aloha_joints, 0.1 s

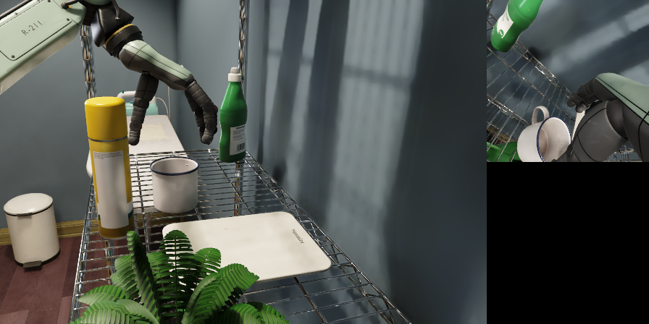R joints 57 59 60 -35 -98 29, 391 -685 129, -25 6 -97, -21 -98 0, 110, tips 20 -8 149, 27 120 150, 5 121 150, -16 121 145. Torso joints 749. Camera -269 -542 329, 86 -38 -35, -39 -92 3
[0.990, 1.037, 1.043, -0.615, -1.707, 0.499, 0.95, 0.020, -0.008, 0.149, 0.027, 0.120, 0.150, 0.005, 0.121, 0.150, -0.016, 0.121, 0.145, 0.749]

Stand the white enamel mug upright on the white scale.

[0.996, 1.023, 1.040, -0.612, -1.690, 0.506, 0.95, 0.020, -0.008, 0.149, 0.027, 0.120, 0.150, 0.005, 0.121, 0.150, -0.016, 0.121, 0.145, 0.749]
